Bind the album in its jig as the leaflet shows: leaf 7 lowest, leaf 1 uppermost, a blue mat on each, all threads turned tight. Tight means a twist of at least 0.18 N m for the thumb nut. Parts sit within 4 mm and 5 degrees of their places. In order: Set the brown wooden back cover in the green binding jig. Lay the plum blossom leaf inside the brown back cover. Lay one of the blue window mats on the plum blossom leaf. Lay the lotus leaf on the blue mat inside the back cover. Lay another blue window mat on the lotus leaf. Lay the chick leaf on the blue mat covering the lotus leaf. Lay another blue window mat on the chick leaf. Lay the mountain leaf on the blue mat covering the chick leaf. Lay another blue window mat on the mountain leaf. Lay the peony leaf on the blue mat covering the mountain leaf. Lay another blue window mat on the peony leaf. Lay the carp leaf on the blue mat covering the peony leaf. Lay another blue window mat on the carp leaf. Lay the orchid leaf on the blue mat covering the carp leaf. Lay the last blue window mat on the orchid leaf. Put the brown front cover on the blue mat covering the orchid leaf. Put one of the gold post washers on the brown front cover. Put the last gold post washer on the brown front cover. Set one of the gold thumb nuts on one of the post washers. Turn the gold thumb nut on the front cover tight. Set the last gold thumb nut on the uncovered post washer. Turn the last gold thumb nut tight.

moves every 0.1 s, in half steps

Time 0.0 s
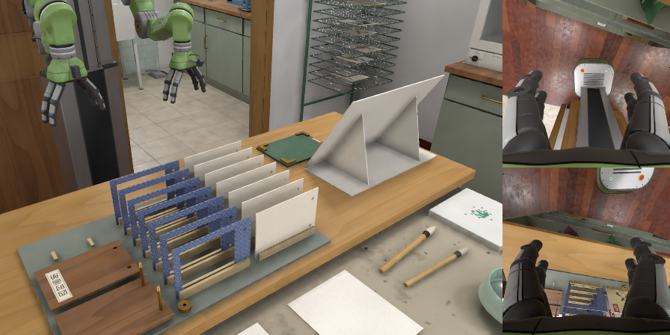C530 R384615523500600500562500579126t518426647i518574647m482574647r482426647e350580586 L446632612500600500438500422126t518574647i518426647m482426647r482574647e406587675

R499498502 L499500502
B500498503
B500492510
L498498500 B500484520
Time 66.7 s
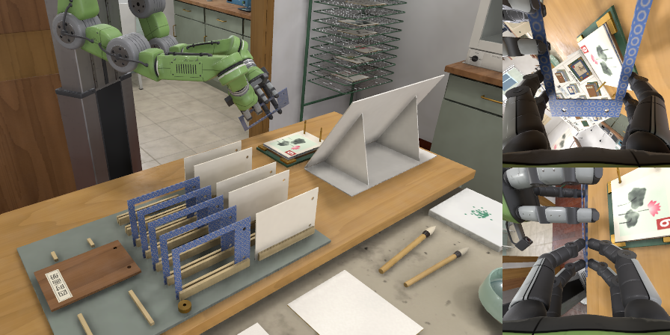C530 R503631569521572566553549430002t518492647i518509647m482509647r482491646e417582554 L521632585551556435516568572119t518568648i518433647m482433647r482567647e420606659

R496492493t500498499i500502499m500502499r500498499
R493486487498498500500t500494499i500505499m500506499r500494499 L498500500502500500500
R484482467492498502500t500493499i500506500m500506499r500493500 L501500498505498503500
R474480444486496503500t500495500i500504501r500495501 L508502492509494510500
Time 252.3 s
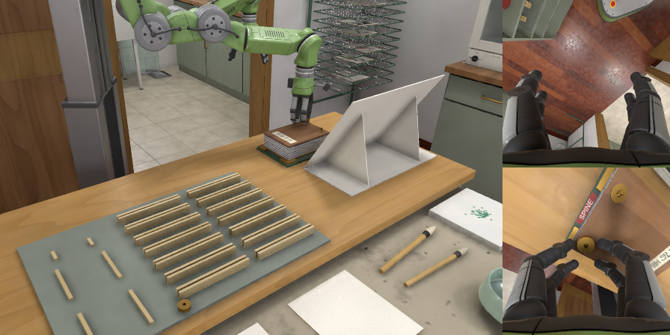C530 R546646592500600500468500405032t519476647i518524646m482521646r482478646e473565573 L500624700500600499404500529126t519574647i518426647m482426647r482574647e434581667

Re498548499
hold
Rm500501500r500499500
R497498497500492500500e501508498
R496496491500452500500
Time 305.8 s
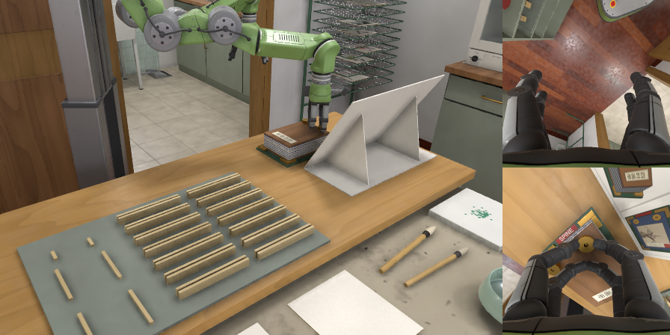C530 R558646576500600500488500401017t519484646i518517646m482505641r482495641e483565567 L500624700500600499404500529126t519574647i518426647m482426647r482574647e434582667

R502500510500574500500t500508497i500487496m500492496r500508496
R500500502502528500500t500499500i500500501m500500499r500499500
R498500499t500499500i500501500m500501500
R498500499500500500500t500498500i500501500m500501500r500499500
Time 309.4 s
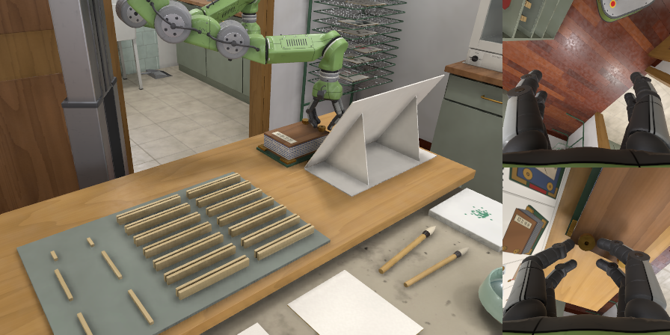C530 R564645580500600500404500529032t518476646i518524646m482524647r482476646e488575569 L501624700500600499404500529126t519574647i518426647m482426647r482574647e434582667

R476500502500378500500t500502500i500498500m500497500r500502500
R478500495500378500500t500507500i500493500m500491500r500508500
R480502492500384500500t500511500i500489500m500489500r500511500
R488500493500426500500m500495500r500504500
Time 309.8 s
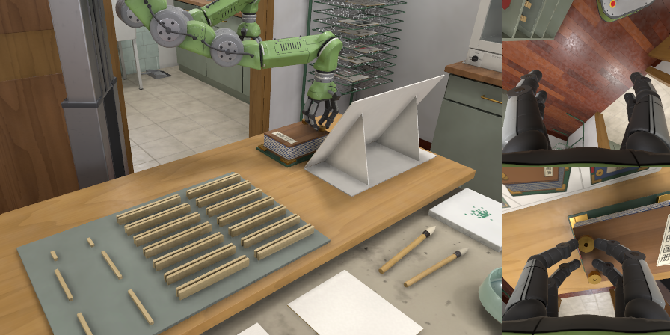C530 R560645580500600500414500449021t519482647i518519647m482515647r482484646e483581568 L500624700500600499404500529126t519574647i518426647m482426647r482574647e434582667

R495502497500480500500t500498500i500502500m500496500r500505500
R502504501500544500500t500506497i500489496m500491496r500508497
R512504505500594500500t500519492i500472487m500474487r500525488
R517500504500618500500t500530484i500460476m500464475r500536476
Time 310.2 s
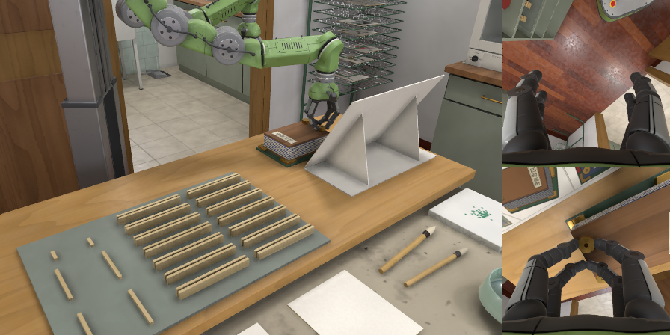C530 R562646580500600500401500486018t518484646i518518646m482505642r482494643e484580568 L501624700500600499404500529126t519574647i518426647m482426647r482574647e434582667

R516500500500624500500t500531483i500457473m500468477r500532477
R515498494502624500500i500456472r500532478
R514498490502624500500
R512498489500622500500t500530483
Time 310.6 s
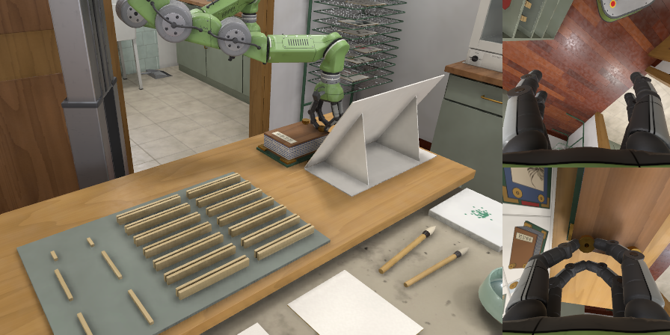C530 R565646579500600500427499568017t518484646i518517646m482504642r482495642e489573568 L501624700500600500404500529126t519574647i518426647m482426647r482574647e434582667

R511498485500622500500
R506498482500622500500
R504498481500624500500
R499498480500624500500
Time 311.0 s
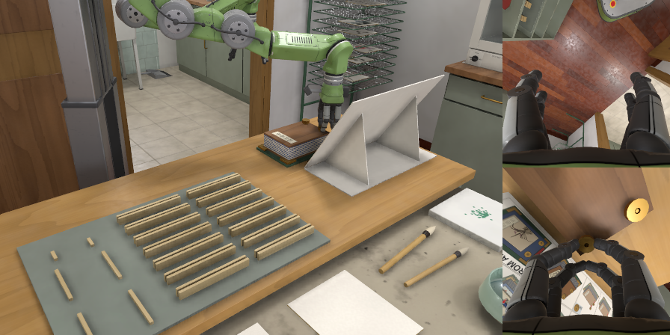C530 R567646575499600500506500600017t518484646i518517646m482504642r482495642e492568567 L500624700500600500404500529126t519574647i518426647m482426647r482574647e434582667

R495498481500622498500
R491498481500624498500
R488498484500624500500
R485500487500624500500
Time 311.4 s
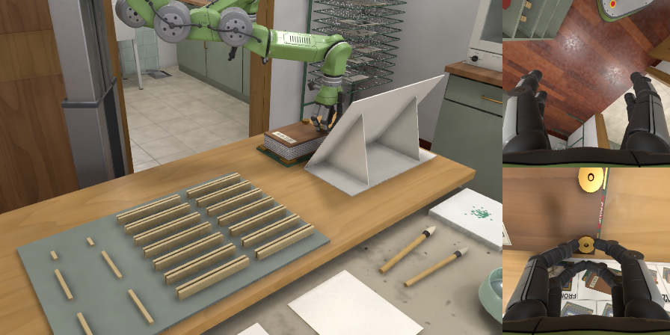C530 R565646572499600500581500559017t518484646i518517646m482504642r482495642e490566565 L500624700500600499404500529126t519574647i518426647m482426647r482574647e434582667

R483500490500624500500
R480498494500624500500
R481498496500622500500
R480500501500622500500
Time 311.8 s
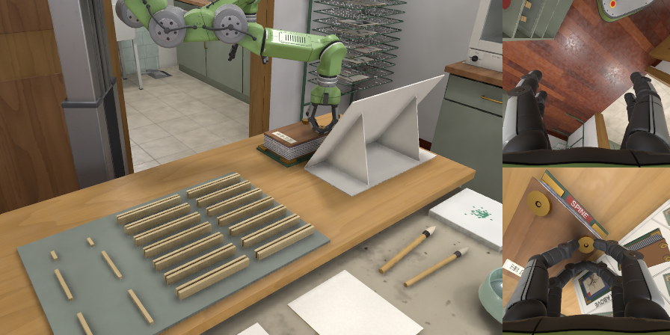C530 R561646571500600501597500475017t518484646i518517646m482504642r482495642e487564564 L500624700500600499404500529126t519574647i518426647m482426647r482574647e434582667

R481498505500624500500
R484498510500624500500
R484500512500624500500
R489500515500624500500
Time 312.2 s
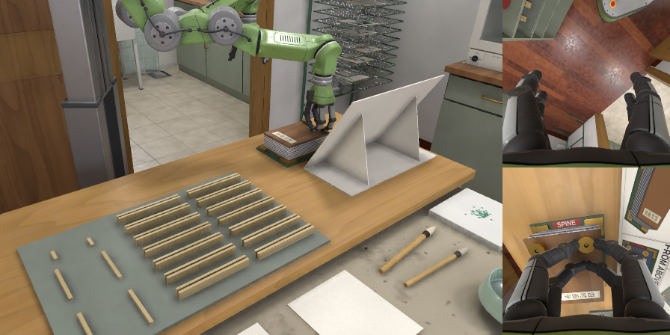C530 R558646574500600501542500409017t518484646i518517646m482504642r482495642e483565565 L500624700500600499404500529126t519574647i518426647m482426647r482574647e434582667

R492500516500624502500
R498498517500624502500
R502500516500616500500t500524488i500466482m500476485r500525485
R502498508500574500500t500508497i500487496m500491496r500509496
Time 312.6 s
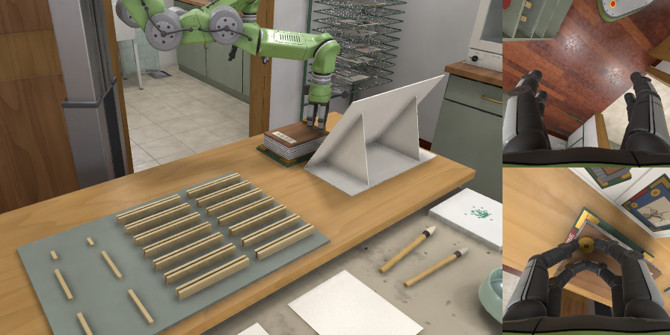C530 R558646577500600500461500408018t518484646i518517646m482504642r482494643e483565567 L501624700500600499404500529126t519574647i518426647m482426647r482574647e434582667

R499498502500528500500t500499500i500500501m500501500r500499500
Rt500499500i500501500
R498500499500500500500t500499499i500501499m500501499r500499499
Rt500499499i500502499m500501499r500499499
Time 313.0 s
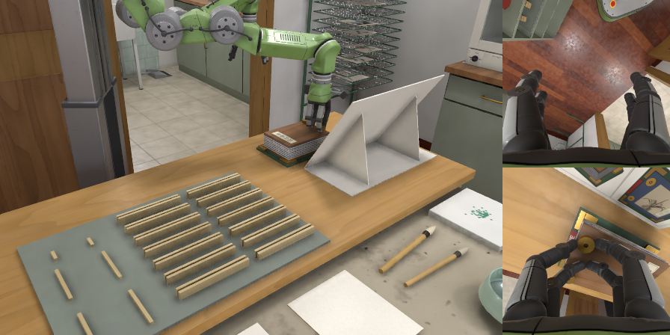C530 R558646578500600500456500410023t518481646i518519646m482507642r482492643e483565567 L501624700500600499404500529126t519574647i518426647m482426647r482574647e434582667

R498498499t500495500i500505500m500508501r500493501
Rt500493501i500506500m500513503r500488503
Rt500495501i500503500m500513504r500488503
Rt500499500m500510503r500491502
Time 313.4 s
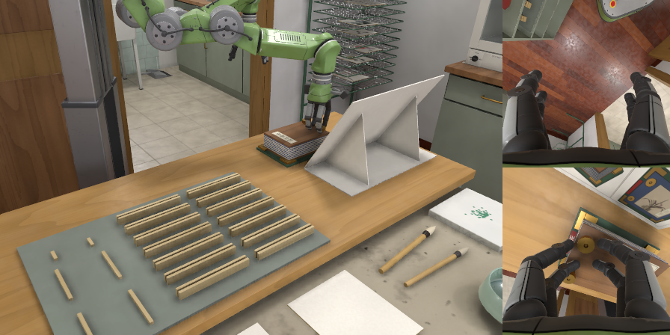C530 R558646578500600500456500410034t518475646i518524646m482519645r482481645e483565567 L501624700500600499404500529126t519574647i518426647m482426647r482574647e434582667

Rr500495501
Rm500503501r500497501
hold
Rm500501500
Rm500501500r500499500
R498498499500492500500
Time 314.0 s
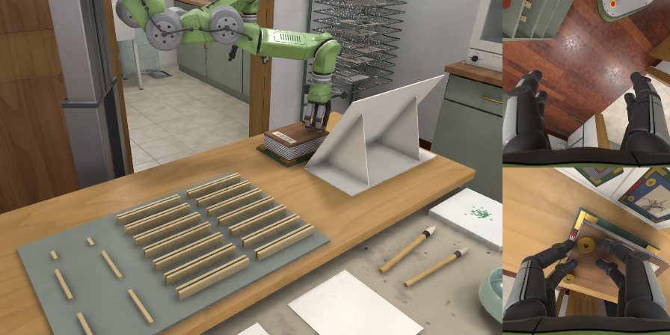C530 R558646578500600500457500410033t518475646i518524646m482523647r482477646e483565567 L501624700500600499404500529126t519574647i518426647m482426647r482574647e434582667

R494496491500452500500
R492492485500406500500
R493494479500382500500
R499496478500378500500
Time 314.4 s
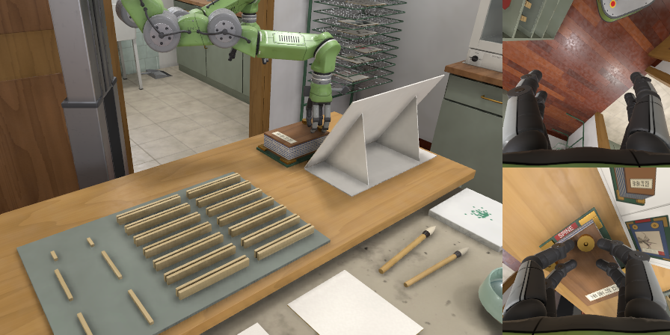C530 R557645575500600500521500402033t518475646i518524646m482524647r482476646e482567566 L500624700500600499404500529126t519574647i518426647m482426647r482574647e434582667

R504498481500378500500
R508498484500378500500
R513500487500376500500
R516498488502376500500
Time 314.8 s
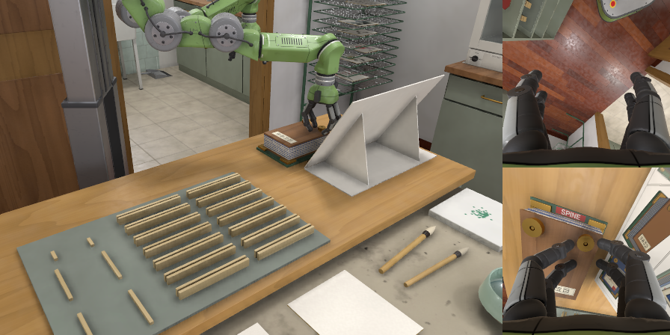C530 R560646572499600500589501454033t518475646i518524646m482524647r482476646e484569564 L501624700500600499404500529126t519574647i518426647m482426647r482574647e434582667

R515498492502376500500
R516498496500378498500
R517498502500378498500
R516498506500376498500
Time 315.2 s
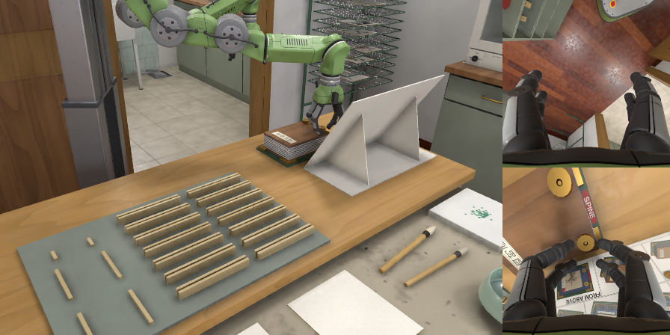C530 R564645571500600500592500540033t518475646i518524646m482524647r482476646e487570564 L501624700500600500404500529126t519574647i518426647m482426647r482574647e434582667

R513498509500376500500
R509498512500378500500
R508496517500378500500
R504498518500376500500
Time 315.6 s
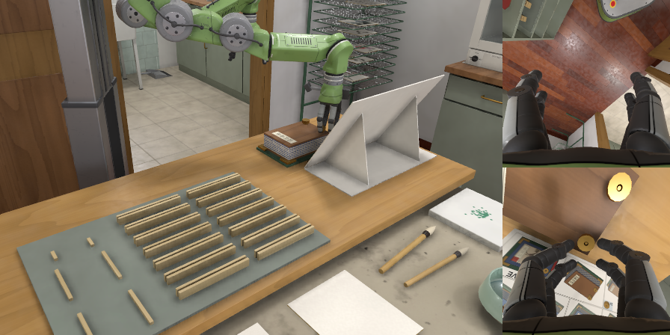C530 R567645574499600500527500596033t518475646i518524646m482524647r482476646e490569566 L501624700500600500404500529126t519574647i518426647m482426647r482574647e434582667

R500498518500376498500
R494498520501378498500
R488500519500378500500
R487498515500378500500
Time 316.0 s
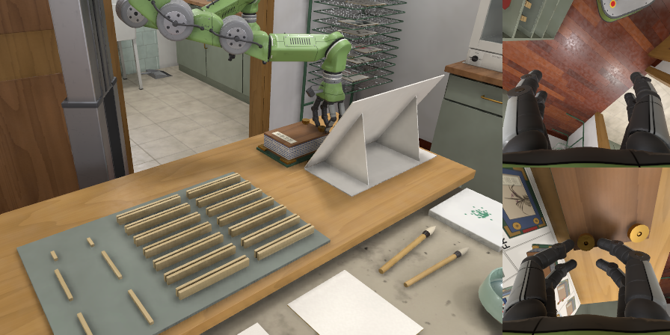C530 R566645578500600500443500582033t518475646i518524646m482524647r482476646e490572568 L501624700500600499404500529126t519574647i518426647m482426647r482574647e434582667

R482498512500376500500
R480498509500376500500
R477498506500376500500
R478498501500378500500t500501500i500498500m500497500r500502500
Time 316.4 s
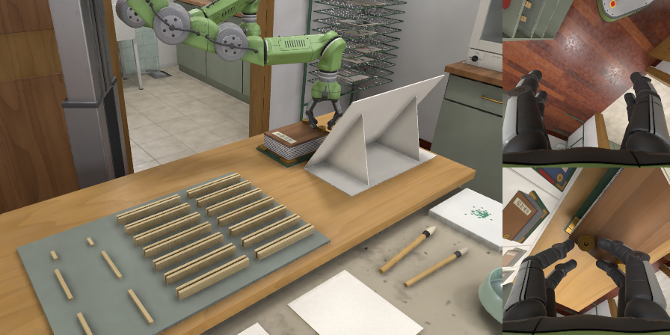C530 R562645580500600500400500507033t518476646i518524646m482524647r482476646e486577569 L501624700500600499404500529126t519574647i518426647m482426647r482574647e434582667

R479500497500378500500t500507500i500492500m500492500r500508500
R480502492500386500500t500511500i500489500m500489500r500511500
R488502493500426500500t500510500i500494500m500495500r500505500
R495502497500478500500t500499500i500501500m500495500r500505500
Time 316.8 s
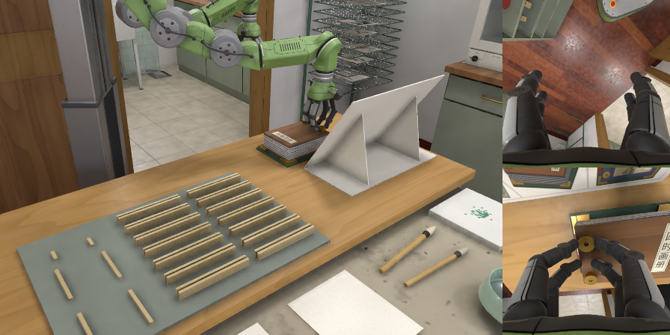C530 R560646580500600500416500445021t518483647i518519647m482515647r482485646e483582568 L500624700500600499404500529126t519574647i518426647m482426647r482574647e434582667

R502502501500544500500t500506498i500489496m500491497r500508497
R509504504500592500500t500518491i500471486m500475487r500525487
R517502502502616500500t501530484i500459475m500464475r500536476
R518500500502620500500t501531482i500457472m500468476r500532477
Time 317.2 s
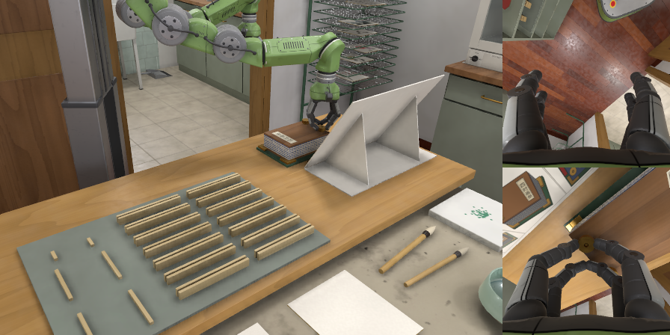C530 R562646580500600500400500506017t518484646i518517646m482504642r482495642e485578568 L501624700500600499404500529126t519574647i518426647m482426647r482574647e434582667

R517498494500622500500m500469478
R514498490500620500500t500530484i500456473r500531479
R511498487500620500500
R508498484500620500500
